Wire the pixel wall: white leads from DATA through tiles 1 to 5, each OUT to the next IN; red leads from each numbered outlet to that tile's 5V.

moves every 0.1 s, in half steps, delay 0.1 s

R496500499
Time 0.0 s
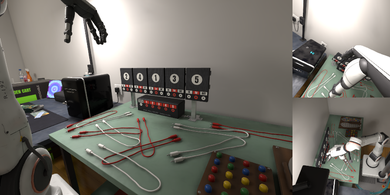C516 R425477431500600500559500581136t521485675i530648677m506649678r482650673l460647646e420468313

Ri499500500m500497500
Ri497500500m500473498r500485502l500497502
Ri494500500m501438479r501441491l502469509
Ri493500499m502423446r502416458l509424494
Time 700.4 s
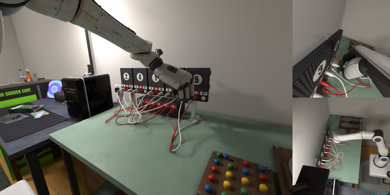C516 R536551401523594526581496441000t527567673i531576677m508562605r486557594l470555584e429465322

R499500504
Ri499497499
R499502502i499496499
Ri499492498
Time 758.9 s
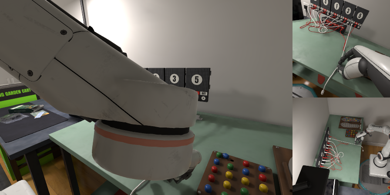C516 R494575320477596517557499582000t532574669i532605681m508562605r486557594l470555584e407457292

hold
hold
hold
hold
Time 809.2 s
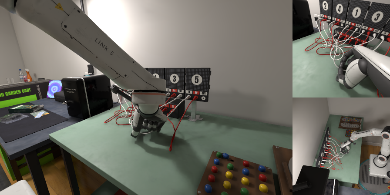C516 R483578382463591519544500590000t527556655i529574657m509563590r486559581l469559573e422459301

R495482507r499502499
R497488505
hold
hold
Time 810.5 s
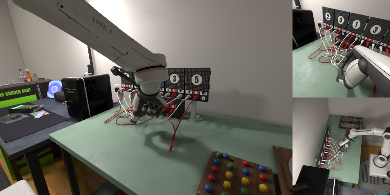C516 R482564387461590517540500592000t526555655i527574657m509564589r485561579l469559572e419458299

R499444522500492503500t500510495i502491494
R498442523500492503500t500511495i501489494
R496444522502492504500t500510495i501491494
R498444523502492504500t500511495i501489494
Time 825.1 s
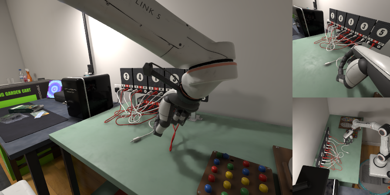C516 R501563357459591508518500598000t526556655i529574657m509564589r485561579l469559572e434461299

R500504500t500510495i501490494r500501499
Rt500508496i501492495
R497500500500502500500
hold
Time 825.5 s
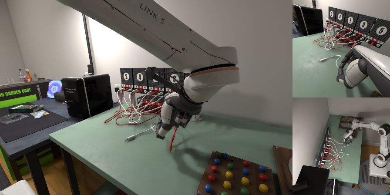C516 R503565357460591508519500598000t525556656i527574657m509564589r486562579l469559572e435462299

R497502500500500500500i502491495
hold
R497504500
R496510502
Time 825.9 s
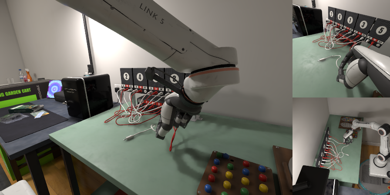C516 R503565357459591508519500598000t525556656i527574657m509564589r486562579l469559572e435462299

R496520502
R495530504
R494536505
R491540506
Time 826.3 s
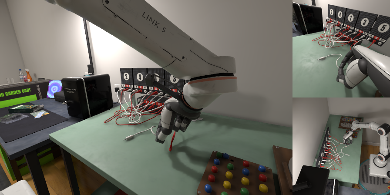C516 R502570358459591508519500598000t525556656i527574657m509564589r486562579l469559572e436462299

R494538505
R495528504500502500500
R496520502
R496510502500500500500
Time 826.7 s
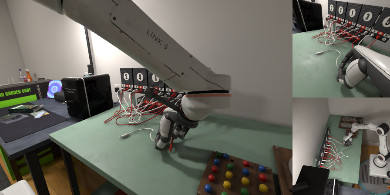C516 R501577359459591508520500598000t525556656i527574657m509564589r486562579l469559572e439464300

hold
hold
hold
hold
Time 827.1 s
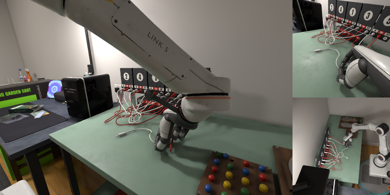C516 R501578359459591508520500598000t525556656i527574657m509564589r486562579l469559572e440464301

R498500499
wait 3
Rt500506496i501494496m500499502r500499502l501499502
Rt500500498i500502498m500499508r500496505l501499504
Rt500494499i499509499m500496510r500495509l501499507
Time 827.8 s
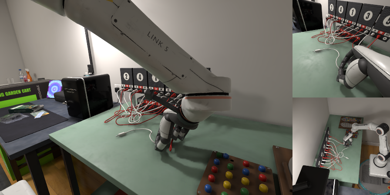C516 R501577359459591508520500598000t525556656i527574657m509564589r486561579l469559572e440464301

Rt499493500i498510500m500499508r500498507l501498507
Ri498509501r500499505
Ri499503500m499500503r500500503l500499502
Rm499500503r500500503l500500502
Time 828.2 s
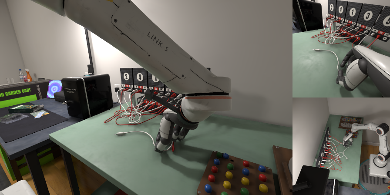C516 R501577359459591508520500598002t524549655i525584657m509562599r486557589l470557580e440464301

Rm500500503r500500503l500500502
Rm500500503r500500503l500500502
Rm500500503r500500503l500500502
Rm500501503l501499502
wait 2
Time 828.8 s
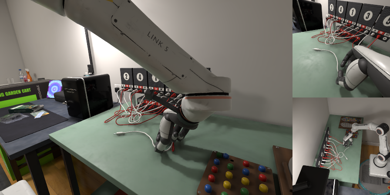C516 R501577359459591508520500598003t524548655i525585657m509561604r486557594l469556584e440464301

R494490505500498500500
R487476511500494503500
R478464516502488504500
R470462521501486506500
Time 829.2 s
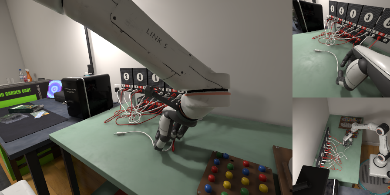C516 R501576359458591508518500598004t524548655i525585657m509562605r486557594l470555585e439463301

R455474532501486506500
R442492540501486506500
R436506545500486507500
R433512548500488507500
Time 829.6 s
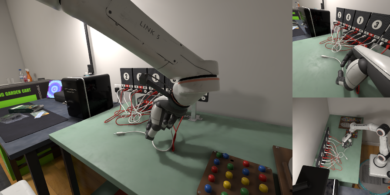C516 R491569366454589503507500600004t524548655i525585657m509562605r486557594l470555585e436463302

R429514550501488506500
R429512550501488506500
R431512549503488507500
R432514547503488507500
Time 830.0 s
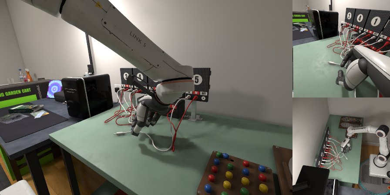C516 R477571376451587498497501600004t524548655i525585657m509562605r486557594l470555585e434462306

R445512539501492506500
R460508528500494503500
R478504514
R491502506502500501500m499500501
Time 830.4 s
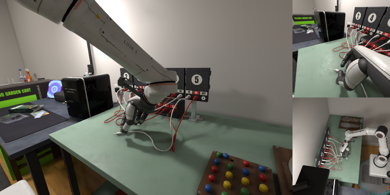C516 R466573384448585494490501599004t524548655i525585657m509562605r486557594l470555585e433463310

hold
hold
R498508499
R496518499500502500500
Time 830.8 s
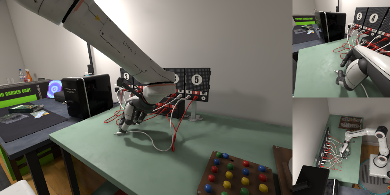C516 R464573385448585494489500599004t524548655i525585657m508562606r486557594l470555585e433463310

R496526499500504500500
R496530499
R496528499500502500500
R497522500
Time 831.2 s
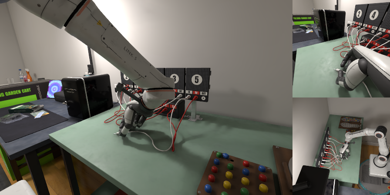C516 R464578385447585495491500600004t524548655i525585657m508562606r486557594l470555585e435463311

R497516500
R497512500
hold
hold
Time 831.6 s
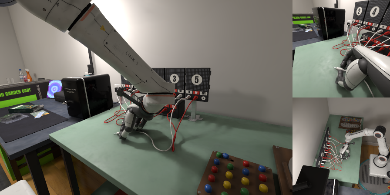C516 R464581385447585496491500600003t526549654i525585656m508562606r486557594l470555585e436464312

Rt498502500i500498500
Rt499504500i501496500
hold
Ri500496501
R496508499t498503501i500496501
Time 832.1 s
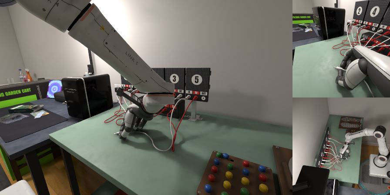C516 R464581385447585496491500600000t526551654i526582656m508562606r486557594l470555585e436464312

Rt498498501i500496501
Rt499500499i500498499m500500499r500500499
Rt499504498i501495497m500500496r500501496l500500497
Rt499508497i501493496m501499495r500500496l501500496
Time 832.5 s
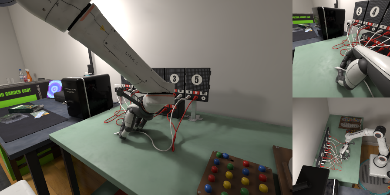C516 R464581385447585496492500600000t526551654i526579657m508562606r486557594l470555585e436464312

Rt499508498i501493497m501500495r500500496l501501496
Rm500500495r500500496l501501496
Rm500500495r500500496
Rm500500496r500501496l501501497
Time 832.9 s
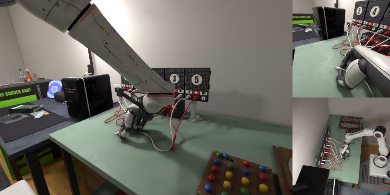C516 R464581385447585496491500600000t526552653i526578656m509561600r486557590l470556580e436464312

Rm500500496r500501496l500501497
Ri501493497m500500496r500501496l500501497
Rm500500496r500501496l500501497
hold
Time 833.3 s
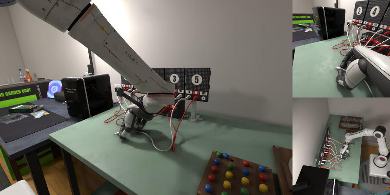C516 R464581385447585496491500600000t526552654i526578656m509561594r486558584l470558576e436464312

Rm500501497r499501497l500501498
hold
Rt499508497m500502498r499502498l500501499
R496504499
R496500499
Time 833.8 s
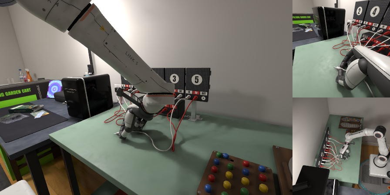C516 R464581385447585496491500600000t526552654i526578656m509563589r486560580l469559573e436464312

R496488502
R497474500
R497456500t501505498i501495498r500501499
R497444500500502500500t500503499i500497499
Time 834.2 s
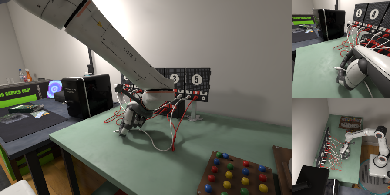C516 R464577385447585496491500600000t524553654i526578656m509564589r486560580l469560573e434463311

R498436503504510498500i501496499m500500501r500501500
R498434506506522495500m500500502r500500501l501499501
R497436510510536490500
R496444512514544488500t501505498
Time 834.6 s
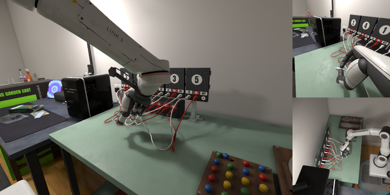C516 R464563386450586505503496600000t524552655i526578657m509564590r486560580l469559573e425460304

R498448513517550487500t501506498i501496498m500500499r500501499l500500499
R498452516518552486500t501507497i501495497
R498454520519554484500i501494497l500501499
R496454522518554486500t501508496i501493496
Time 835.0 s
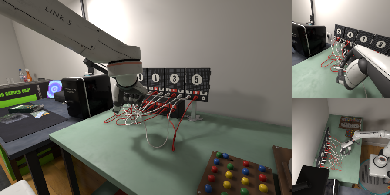C516 R465551391466588531538483591000t524553655i527578657m509564590r486561580l469559572e403457290

R498456523518552488500
R499458526519550491500t501509496i501492496
R500464527517548497500
R502468528514546500500
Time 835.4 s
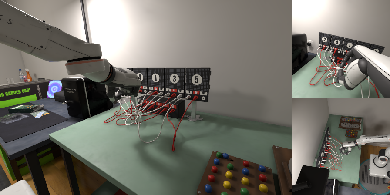C516 R467541397488584552568468567000t525553655i526578657m509564589r486561580l469560572e388461273

R502476531512544504500
R501480533510544507500
R503484534505544511500
R503488537502546514500
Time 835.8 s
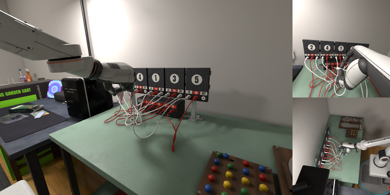C516 R469535404503579561587468538000t524553655i526578657m509564589r486561580l469560572e391463265

R503500537498548516500
R502504538494548518500
R502508538492548519500
R500514537492552519500
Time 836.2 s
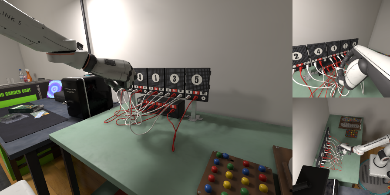C516 R471534409513581558597478508000t524553655i526578657m509564589r486561580l469560572e402459273

R500518537490552520500
R502520536490552520500
R503524534490552520500
R504528535492550521500
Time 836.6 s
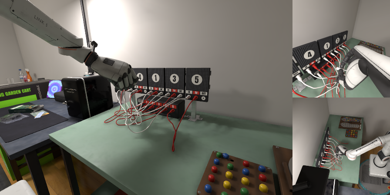C516 R472537416522587544594493466000t524553655i526578657m509564589r486561580l469560572e408457296

R511534543494542518500
R521536550495530514500
R532536558497516508500
R539534562
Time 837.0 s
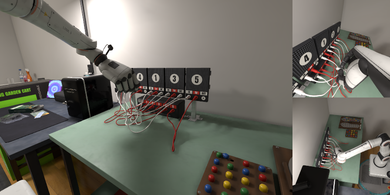C516 R476544425522591534580502441000t524553655i526578657m509564589r486561580l469560572e412461320

R540530561500500500500
R536522553
R526514539
R515508523
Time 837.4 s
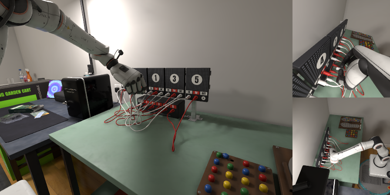C516 R483549436522592532580502439000t524553655i526578657m509564589r486561580l469560572e416468335

R506502512
Rt501506498i501494497m500501499
R497500500t500504498i500496498
R497502500501500498500m500500501l501499501
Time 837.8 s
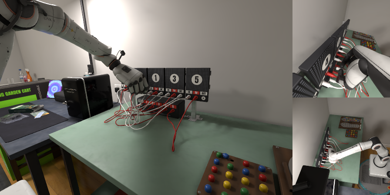C516 R486550439522592533580502440000t524553655i526578657m509564589r486561580l469560572e417470337

Ri501496498r499500501
R497500500m500499502
hold
hold
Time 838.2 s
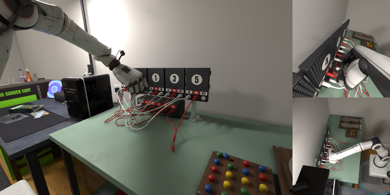C516 R486550439523592533580502440000t524553655i526578657m509563590r485561581l469559573e417470337

R500500503502502497500
R501500506506504495500
R500500507507504493500
R501500506506504495500
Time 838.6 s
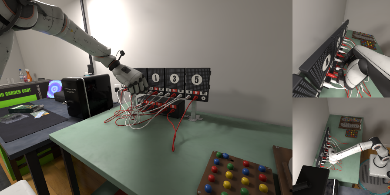C516 R487550440525590536579502439000t524553655i526578657m509563591r485561581l469559573e417470337

hold
hold
hold
R499500502502500497500
R500502503503502495500
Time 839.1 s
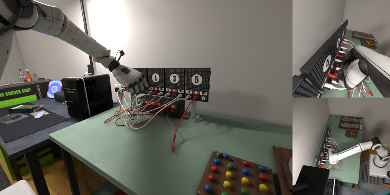C516 R487550441527589537578502438000t524553655i526578657m509563591r485561581l469559573e417470338

R500502503505502496500
R502502504505502496500
R501498506
R498498506
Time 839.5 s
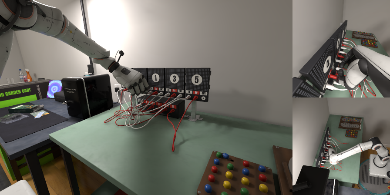C516 R488550441530587540577502437000t524553655i526578657m509563591r485561581l469559573e417470337

hold
R499500502
hold
R499502502
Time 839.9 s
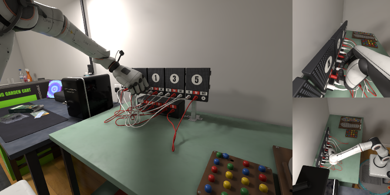C516 R488550442531586540577502437000t524552655i526578657m509563591r485561581l469559573e417470338

R499502502
hold
hold
R499502502t502506497i501494497m500500501r500499501l501500501
Rt502509496i502491495
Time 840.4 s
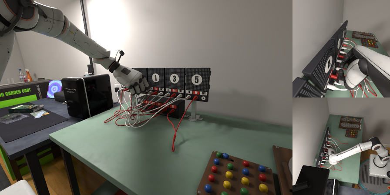C516 R488550442531586540577502437000t524553655i526578657m509563591r485561581l469559573e417470338

R498502503t502512495i502488494m500501500r500500499l501500500
R499502504t502514493i502486492m500500499
Rt503516492i503484491m500500498l500501499
R500502503t503518491i503483490r500501499l500501499
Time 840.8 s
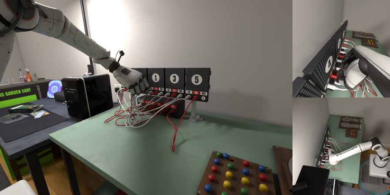C516 R488550442531586540577502437000t524553655i526578657m509564591r485560581l469559574e417471339

R501502506t503520490i502480488r500501499
R499500509t504520489i494481487
R498502506t506519489i495480486
R498502503t505516492i501484490m500501499
